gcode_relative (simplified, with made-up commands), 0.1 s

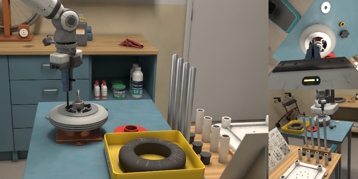R 511 235 169, 1 1 -100, 64 77 1, 5. Base. Camera 511 -932 534, 18 94 -30, 98 -18 4

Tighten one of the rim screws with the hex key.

G91 G1 X-0.2 Y0.1 Z-0.4 A-0.2 B0.0 C12.6 S0.0
